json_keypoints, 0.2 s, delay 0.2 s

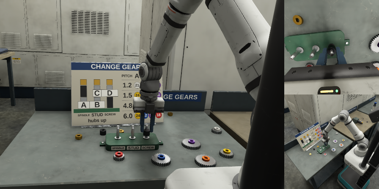R 511 193 926, -1 0 -100, -2 -100 0, 25. Base. Camera -316 355 1306, 95 -16 -28, -15 -99 6
{"arm": {"points": [512.0, 193.0, 1046.2, 511.4, 215.0, 926.2, 510.6, 170.2, 926.3]}, "base": [0.0, 0.0, 0.000]}

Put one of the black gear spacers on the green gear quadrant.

{"arm": {"points": [512.3, 193.3, 1035.4, 511.7, 210.3, 915.4, 511.1, 175.3, 915.5]}, "base": [0.1, 0.0, 0.000]}
